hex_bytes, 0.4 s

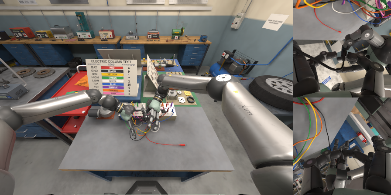R -7 519 321, -49 51 -70, 50 -50 -71, 4, tips 0 -13 128, 23 78 145, 0 9 130, -23 78 145. L -15 510 322, 83 54 -18, 49 -52 71, 22, tips 0 21 129, 23 -103 129, 0 -19 131, -23 -101 130. Base. Head 0 44. Camera 684, 0 70 72, 100 0 0

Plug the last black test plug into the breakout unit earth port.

81D80A7F6800800800FFF80080080080080080080080080080080080080181A817800800800D23800800800800800800800800800800800800800800800800800
